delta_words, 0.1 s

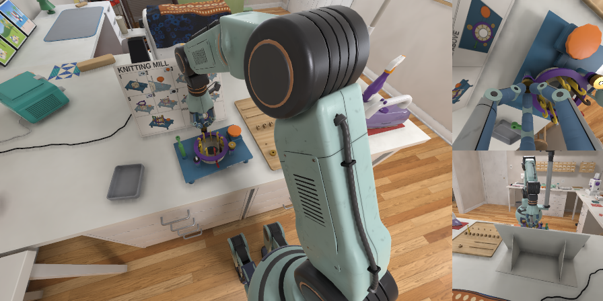R -90 500 461, 0 100 0, 34 0 -94, 8, tips 0 -12 147, 10 6 147, -11 6 147. Camera 642, 0 83 55, 100 0 0

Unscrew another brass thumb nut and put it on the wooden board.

R up 4 cw 11 open 22t500486500i512507500m489507500
